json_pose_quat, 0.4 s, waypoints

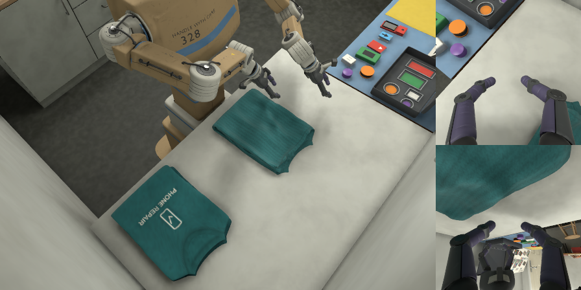R 339 129 97, 35 47 -81, -80 60 1, 45, tips 0 -31 146, 0 31 147. L 490 265 98, 45 35 -82, 65 -76 3, 45, tips 0 31 146, 0 -31 146. Base. Camera 813 -593 1163, -38 32 -87, 72 70 -6
{"right": {"position": [0.339, 0.129, 0.097], "rotation": [0.275, -0.425, 0.851, 0.141], "gripper": 0.045, "thumb": [0.000, -0.031, 0.146], "index": [0.000, 0.031, 0.147]}, "left": {"position": [0.490, 0.265, 0.098], "rotation": [0.092, -0.894, -0.332, -0.286], "gripper": 0.045, "thumb": [0.000, 0.031, 0.146], "index": [0.000, -0.031, 0.146]}, "base": [0.000, 0.000, 0.000]}

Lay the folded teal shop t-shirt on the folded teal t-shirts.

{"right": {"position": [0.338, 0.130, 0.098], "thumb": [0.000, -0.032, 0.146]}, "left": {"position": [0.489, 0.266, 0.098], "rotation": [0.091, -0.894, -0.332, -0.287], "gripper": 0.046}, "base": [-0.035, 0.047, -0.173]}
